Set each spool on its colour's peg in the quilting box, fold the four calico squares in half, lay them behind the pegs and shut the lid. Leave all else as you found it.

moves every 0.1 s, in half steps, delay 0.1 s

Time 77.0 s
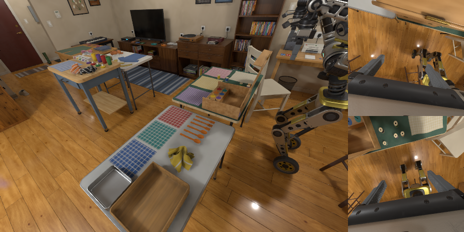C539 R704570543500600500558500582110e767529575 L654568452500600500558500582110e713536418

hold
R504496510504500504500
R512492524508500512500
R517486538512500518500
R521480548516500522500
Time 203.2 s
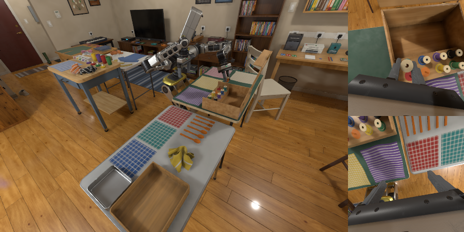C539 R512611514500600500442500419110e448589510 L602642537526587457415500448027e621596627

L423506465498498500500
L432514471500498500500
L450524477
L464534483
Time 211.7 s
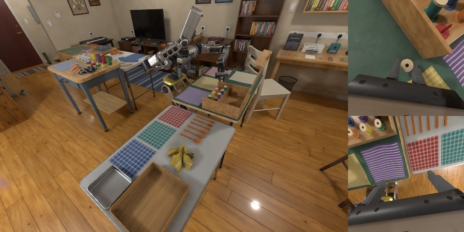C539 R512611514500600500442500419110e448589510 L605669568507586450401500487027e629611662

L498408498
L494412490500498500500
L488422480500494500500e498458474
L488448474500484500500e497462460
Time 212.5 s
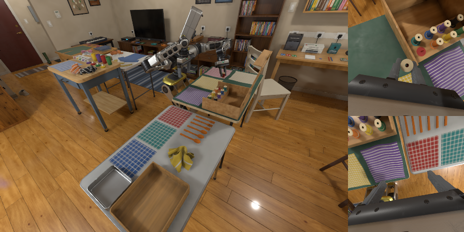C539 R512611514500600500442500419110e448589510 L602642562515586452405500470027e628597652

L483500464500468500500
L483500464500468500500
L483500464500468500500
L483502466498468500500
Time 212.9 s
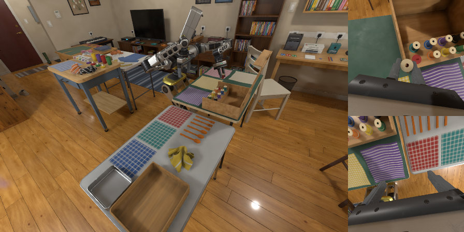C539 R512611514500600500442500419110e448589510 L599642554526587457415500448027e625594638

L484504468498470498500
L486506474500472500500e473492448
L488510478500478500500e477494458
L488522478500488500500
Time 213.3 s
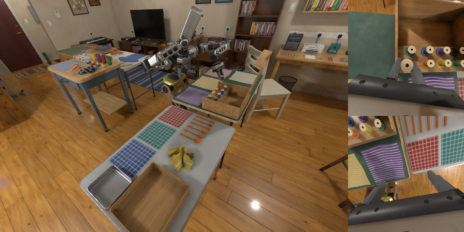C539 R512611514500600500442500419110e448589510 L595643548535586464428500430027e619593625

L486534476500496500500
L486540480
L490534486
L496520492
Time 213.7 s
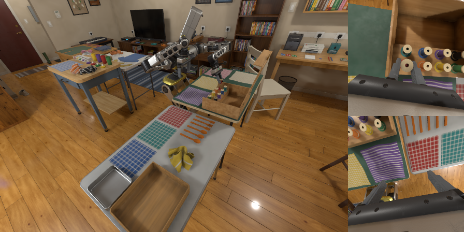C539 R512611514500600500442500419110e448589510 L593649543537586466433500426027e616596618

hold
hold
hold
L500502502
L502506504
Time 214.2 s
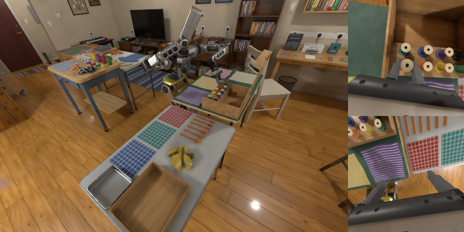C539 R512611514500600500442500419110e448589510 L592652542537586466433500426027e616597617

L502510504
L502512502
L500512500
L500512500
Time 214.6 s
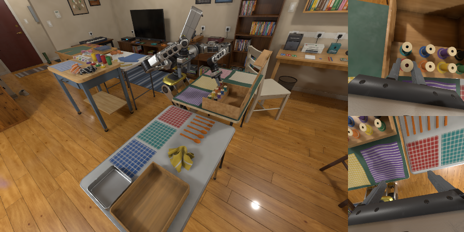C539 R512611514500600500442500419110e448589510 L593654542537586466433500426027e616598618

L498512500
L500510500
L500510500
L500512500
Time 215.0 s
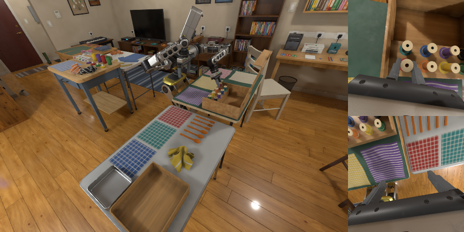C539 R512611514500600500442500419110e448589510 L593656542537586466432500426027e616600618

L500512500
L500512500
L500512500
L500512500
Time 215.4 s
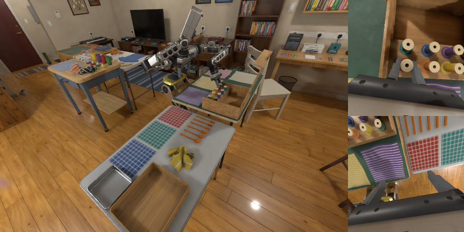C539 R512611514500600500442500419110e448589510 L593659542537586466433500426027e616601617

L500510500
L500510500
L500512500e498496498
Le498496498
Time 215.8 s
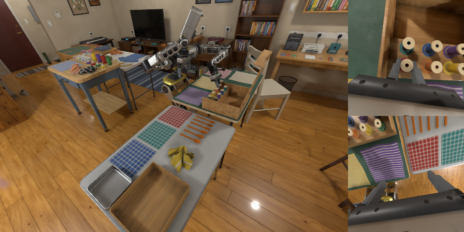C539 R512611514500600500442500419110e448589510 L593661542537586466433500426027e616603617

L500506500
hold
hold
L500500500
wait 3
L500500500500500500511
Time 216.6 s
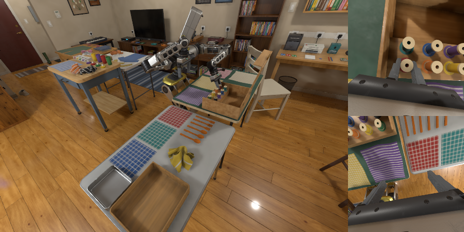C539 R512611514500600500442500419110e448589510 L593661542537586466433500426027e616602617

hold
hold
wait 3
L500498500
L494486506
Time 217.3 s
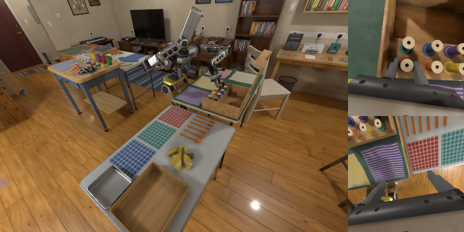C539 R512611514500600500442500419110e448589510 L592661542537586466433500426038e616602617

L486470514
L480460520
L476454522
L472450524
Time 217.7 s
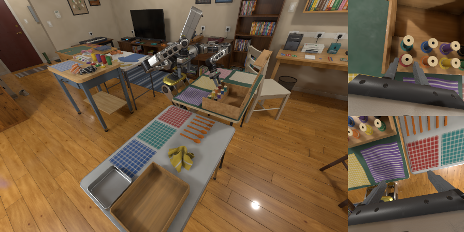C539 R512611514500600500442500419110e448589510 L589655545537586466432500426038e616599618

L470452524
L480472516
L492492506
hold
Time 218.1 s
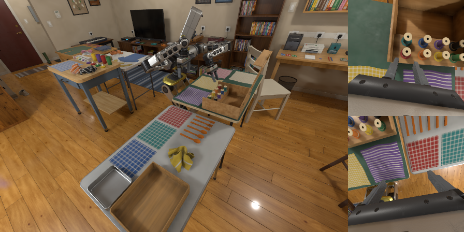C539 R512611514500600500442500419110e448589510 L584647549537586466432500426038e616594618

hold
R500504502500506500460 L496500500502506500506
R502508502500512500460 L490500502504512500500
R502514504500518500460 L486500504508518500500
R504518506500524500474 L482500506510522502500e500488504
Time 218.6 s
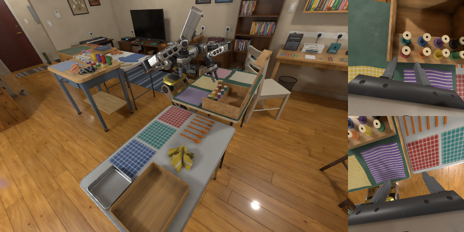C539 R512612514500600500439500421070e448589509 L583647550536587466429501429044e616594618

R504520506500530500500 L478500508510526502500e500490504
R504522506500532500500 L476500510510528500500
R504522508500532500500 L476500510512528500500
R504522508500532500500 L476500508512530502500
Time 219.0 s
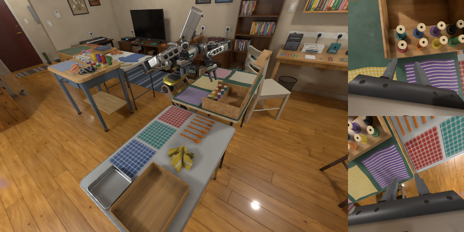C539 R513616515500600500424500435044e448591509 L579647551529590466418505443044e616593619

R506522506500534500500 L476500508512530502500
R506522506500534500500 L476502510512530502500
R504522508500532500500 L474500510512530500500
R504522508500532500500 L476500510512530500500
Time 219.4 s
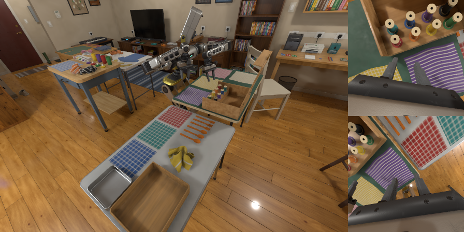C539 R514621517500600500410500456044e448592509 L574647553521593469407509463044e616593619

R504522506500534500500 L476500510512530502500
R506522506500534500500 L476500510512528502500
R504522508500532500500 L476500510512528500500
R504522508500532498500 L476500510512530500500
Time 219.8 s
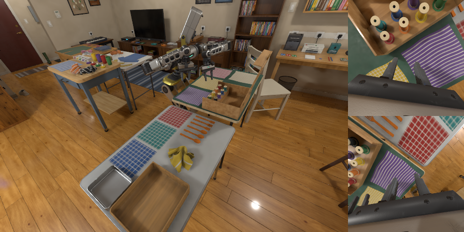C539 R515626518499600500402499479044e448594509 L568647555514595473402510486044e615594618

R504522506500532498500 L476500512512530502500
R504524506500532500500 L478500512512530502500
R506522508500532500500 L478500510512530500500
R506522508500534500500 L476500510512528500500
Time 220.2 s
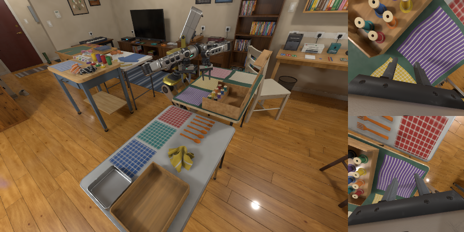C539 R516630520500600500400500503044e448595509 L563647557508598480401510509044e614594616

R504522506500534500500 L476500510512528502500
R504522506500532500500 L478502512512530502500
R504522508500532500500 L480502510512530502500
R504522508500532500500 L480502510512530500500e488498486
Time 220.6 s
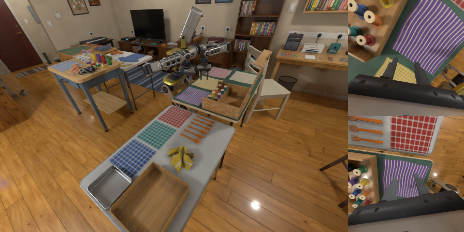C539 R517635521500600500404500528044e448596508 L558647560503599487405507531044e612595613

R504522506500532500500 L482504510512530500500e488498486
R506524506500532498500 L484506508512528500500
R506526506500530500500 L484512508510526502500
R506532508500526500500 L482516508508522502500
